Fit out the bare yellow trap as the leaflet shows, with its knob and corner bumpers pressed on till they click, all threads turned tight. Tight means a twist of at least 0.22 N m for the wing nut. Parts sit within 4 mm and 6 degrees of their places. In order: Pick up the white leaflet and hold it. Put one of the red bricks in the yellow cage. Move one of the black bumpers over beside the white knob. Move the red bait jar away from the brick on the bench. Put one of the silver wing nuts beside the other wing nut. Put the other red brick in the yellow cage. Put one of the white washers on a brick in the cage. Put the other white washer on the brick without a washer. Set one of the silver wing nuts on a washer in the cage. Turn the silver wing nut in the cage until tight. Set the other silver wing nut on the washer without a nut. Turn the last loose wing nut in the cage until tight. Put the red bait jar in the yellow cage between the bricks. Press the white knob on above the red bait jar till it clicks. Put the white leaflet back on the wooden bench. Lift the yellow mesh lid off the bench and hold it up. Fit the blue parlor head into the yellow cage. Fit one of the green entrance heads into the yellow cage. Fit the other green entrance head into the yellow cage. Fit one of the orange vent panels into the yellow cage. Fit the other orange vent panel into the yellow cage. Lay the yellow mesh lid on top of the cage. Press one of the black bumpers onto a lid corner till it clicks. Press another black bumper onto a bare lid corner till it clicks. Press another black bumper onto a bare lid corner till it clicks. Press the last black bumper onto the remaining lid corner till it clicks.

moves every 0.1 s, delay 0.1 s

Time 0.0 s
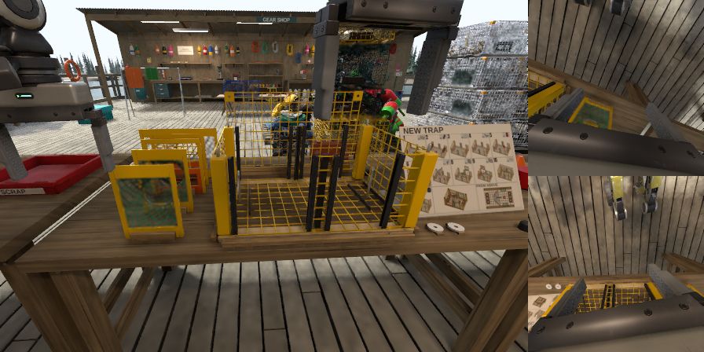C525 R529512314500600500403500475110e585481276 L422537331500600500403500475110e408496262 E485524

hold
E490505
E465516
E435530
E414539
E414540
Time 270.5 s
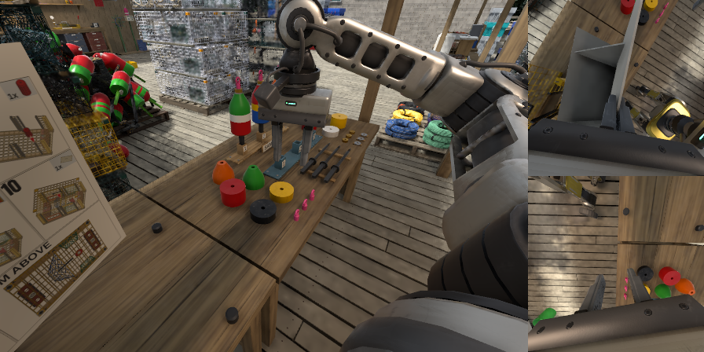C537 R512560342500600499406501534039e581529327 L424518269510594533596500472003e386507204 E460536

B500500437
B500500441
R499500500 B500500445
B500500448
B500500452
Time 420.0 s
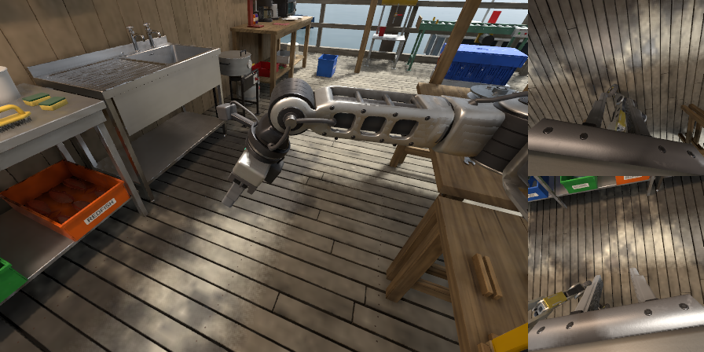C541 R483582332454588512527501596048e580538312 L388573266500600500573500569033e373533197 E487540

B491500487
B485500477
L501499499 B479501467
L501499500 B473501458
R501500500 B468501450
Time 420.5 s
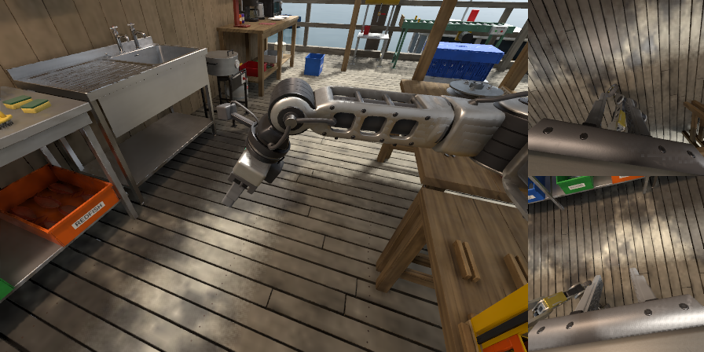C541 R483582332454588512527501596048e580538312 L388573266500600500573500569033e373533197 E487540

L501499500 B463502443
B459502436
B456503430
B453503426
L500500500 B450504423
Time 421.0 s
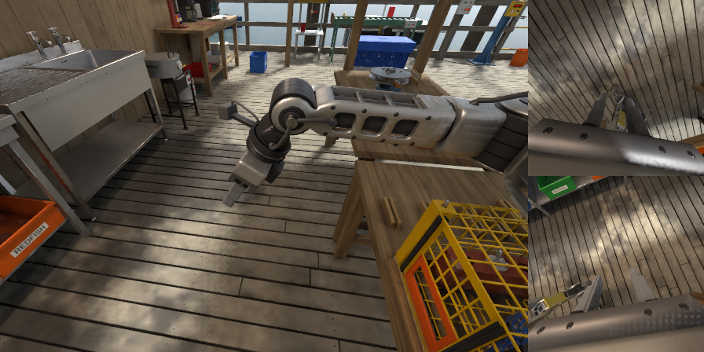C541 R484582332454588512527501596048e583538307 L388572266500600500573500569033e373533198 E487540

B449504420
B448504419
R500500500 B449504419
B449504420
B451503422
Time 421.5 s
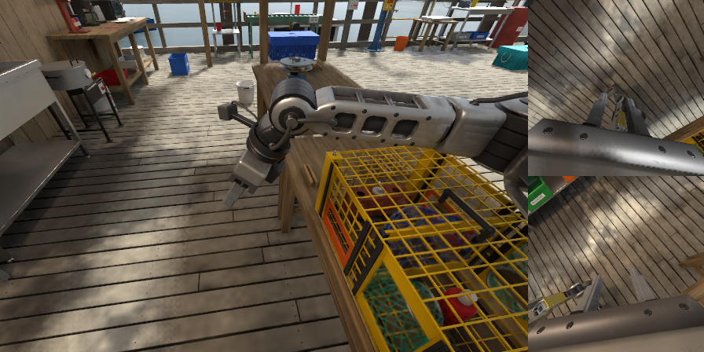C541 R484582332454588512527501596048e580538312 L388572266500600500573500569033e373533197 E487540

B453503426
B456503431
B459503437
B464502443
B469501450
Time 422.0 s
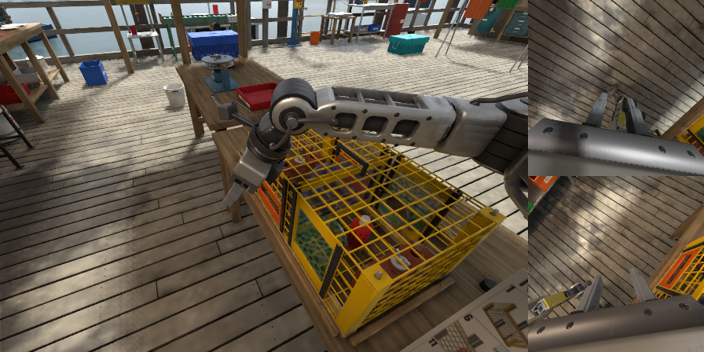C541 R484582332453588512527501596048e580538312 L388572266500600500573500569033e373533197 E487540

B474501458
R499500500 L499501500 B479501467
B485500477
B491500487
R499501501 L500500500
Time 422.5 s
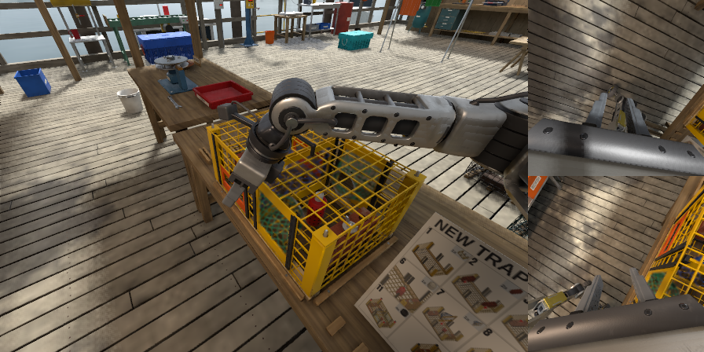C541 R484581332454588512527501596048e580538313 L388573266500600500573500569033e373533197 E487540

hold
L499500500
hold
hold
hold
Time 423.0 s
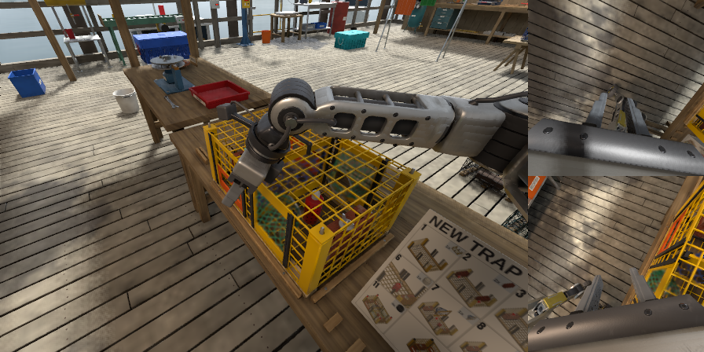C541 R483582332454588512527501596048e580538312 L388572266500600500573500569033e373533197 E487540

R513501504500504499500
R528502509499509499500
R543502515499513499500
R554503518499517498500
R561503519499519497500
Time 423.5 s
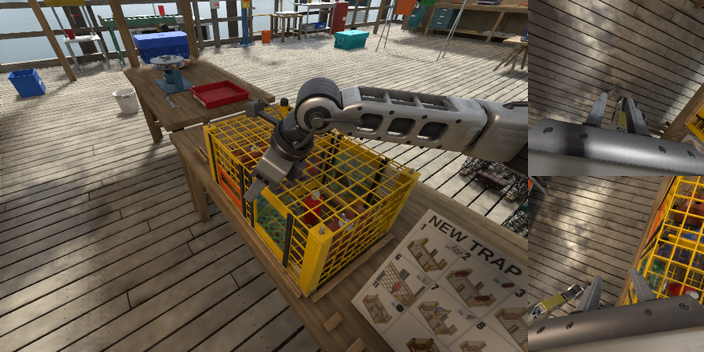C541 R497582336457589518541501591048e588538309 L388573266500600500573500569033e373533197 E487540

R564503518498519497500
R565503516498519498500
R566504514498519498500e534494467
R566504511498519498500
R566503509498519498500
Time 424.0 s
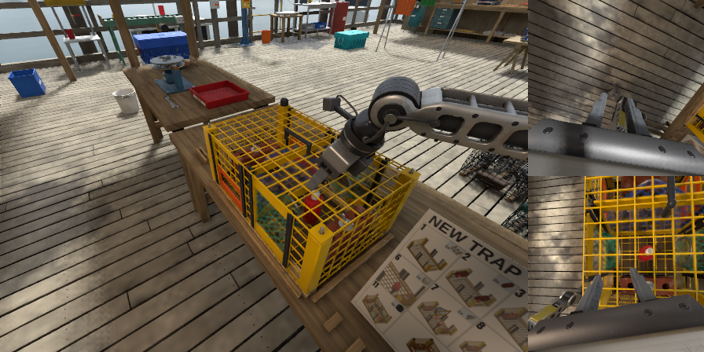C541 R536585346471591529573502568048e612536289 L388573266500600500573500569033e373533197 E487540

R567503507498519498500
R568504505498519498500
R567504502498518498500
R567503500498518498503
R567503498497518499500
